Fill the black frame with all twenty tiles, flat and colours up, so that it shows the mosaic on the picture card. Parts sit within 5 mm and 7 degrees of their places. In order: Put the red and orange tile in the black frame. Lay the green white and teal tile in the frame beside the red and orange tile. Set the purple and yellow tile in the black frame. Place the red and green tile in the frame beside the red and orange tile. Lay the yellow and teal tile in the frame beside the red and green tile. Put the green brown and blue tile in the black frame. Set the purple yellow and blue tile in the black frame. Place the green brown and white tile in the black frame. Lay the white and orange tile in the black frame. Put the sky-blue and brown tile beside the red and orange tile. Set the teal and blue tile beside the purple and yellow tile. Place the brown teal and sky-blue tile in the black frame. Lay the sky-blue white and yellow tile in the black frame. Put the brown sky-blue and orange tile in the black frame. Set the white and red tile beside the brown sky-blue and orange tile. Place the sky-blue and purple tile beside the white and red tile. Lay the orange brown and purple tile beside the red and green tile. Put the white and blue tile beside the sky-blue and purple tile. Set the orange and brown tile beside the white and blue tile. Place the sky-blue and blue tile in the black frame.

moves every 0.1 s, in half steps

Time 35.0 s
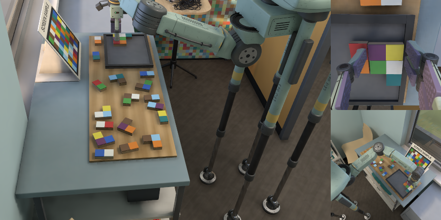C541 R466708603500600500485500599060e501642520

R500492500
R500480500
R499476494500506500500
R499482482500516500500
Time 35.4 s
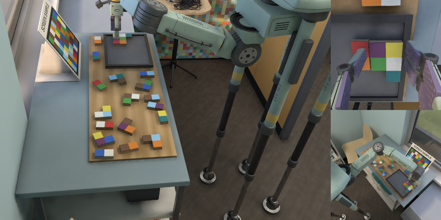C541 R466705603500600500486500599060e502641520

R496492463500534500506
R494496440500552500500
R492498421499566498500
R491498412499576498500
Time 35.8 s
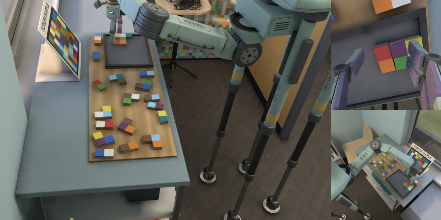C541 R465703592500600500520500598066e503642510

R491500412500578500500
R491500412500580500500
R493502411500580500500
R493500411499580498500
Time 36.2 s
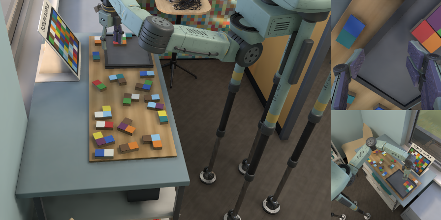C541 R463703574500600501569500573066e507645495

R491500407499580498500
R490500410500580500500
R491500412500578500500
R492500409498580501500
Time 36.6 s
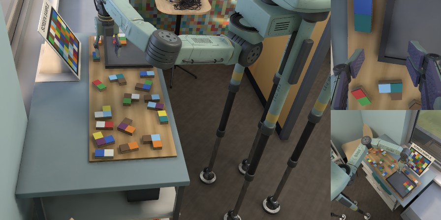C541 R461703555500600501597500524066e513649481

R490500410498578501500
R491502412500580500500
R491502412499580498500
R492502409497580499500
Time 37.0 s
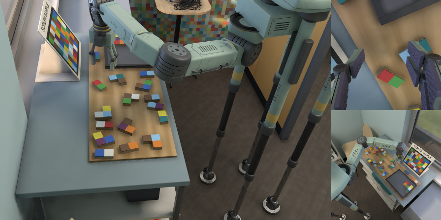C541 R459703537500600500595500469066e520653471

R491506416498574501500
R493512427500564500500
R496516447500548500500
R497516464500532500500
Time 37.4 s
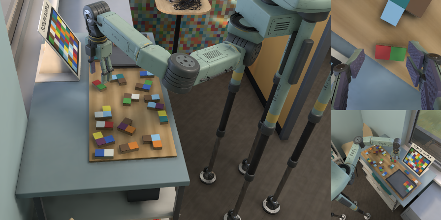C541 R458705522500600500572500431066e526657464

R499512482498518501500
R499506494
hold
R500500500
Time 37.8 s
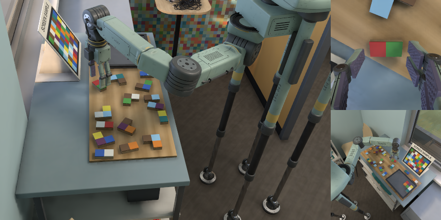C541 R458707520500600500566500425066e527658463

hold
R500506500
R500516500
R500522500
R500520500
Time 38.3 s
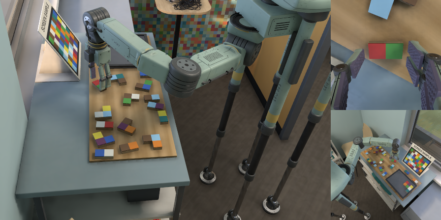C541 R458710519500600500567500425066e527659463

R500514500
hold
R500502500500500500482
hold
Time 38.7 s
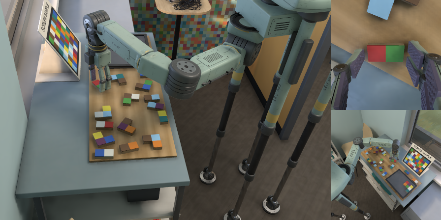C541 R458711519500600500567500425066e527660462

hold
hold
hold
hold
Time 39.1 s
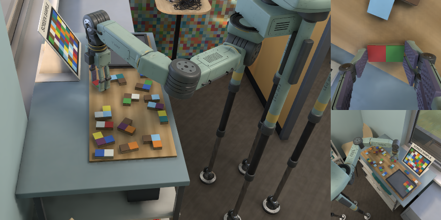C541 R458711520500600500567500425056e527660463

hold
R500500500500500500490
R500488500
R500468500
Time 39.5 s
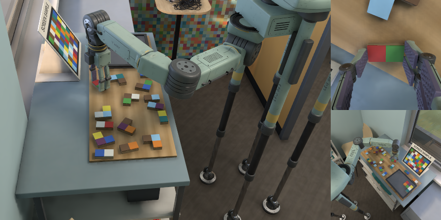C541 R458711520500600500567500425055e527660463

R501454506500494500500
R505456516500484500500
R511468533499468498500
R518478552500448500500
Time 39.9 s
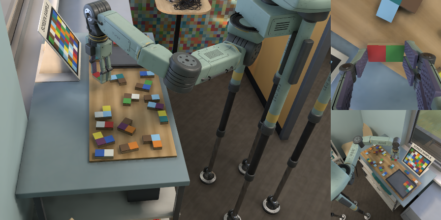C541 R459703522500600500575500433055e526655464

R523488568500432500500
R526496573500424500500
R525500576502422499500
R526500578502420499500e475486532
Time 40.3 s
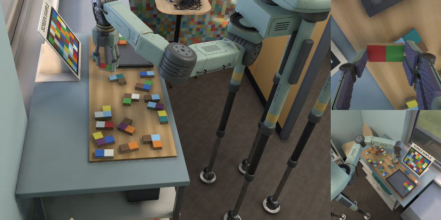C541 R464701537500600499598500478055e522650470

R526500578502420499500
R527500575500420500500
R527500575500420500500
R526498578500420500500
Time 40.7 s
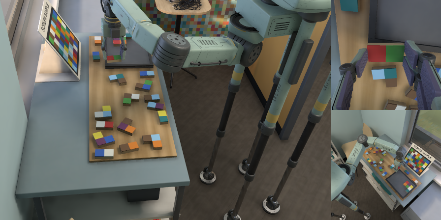C541 R468701551500600500596500527055e517646477

R525500576500422500500
R526500578501418502500
R526500578501418502500e477482547
R528500577502420499500e471504548
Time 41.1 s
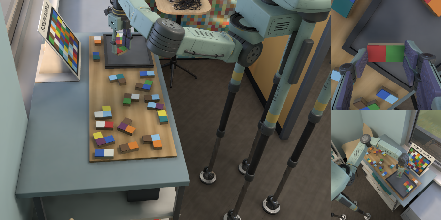C541 R474701568500600499562501579055e513640487

R526500578502420499500e470506551
R525502576500420500500e477494554
R525504572500424500500e474504553
R520508560501436502500e476516542
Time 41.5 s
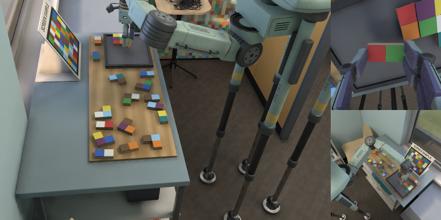C541 R480701584500600500511500599055e507641498

R515512547503452501500e483510534
R510514529500470500500
R507510515500482500500
R503506505
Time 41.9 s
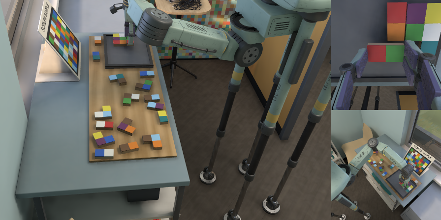C541 R482704591500600500486500599055e505642503

hold
hold
R500504500
R498508501
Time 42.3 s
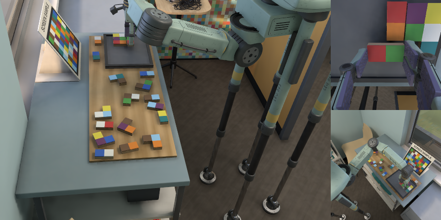C541 R482705591500600500485500599055e505642503

R499512503
R501514502
R500514500
R500512500
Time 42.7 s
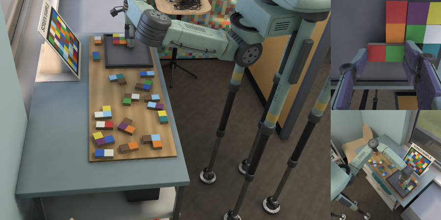C541 R482707591500600500485500599055e504643504

hold
R500502500
hold
hold
R500500500500500500510
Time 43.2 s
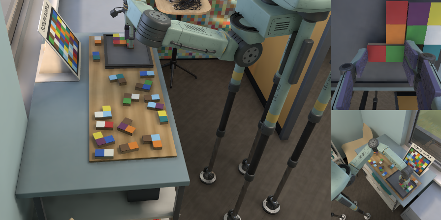C541 R482708591500600500485500599055e504643504

R500500500500500500505
hold
hold
R500492500
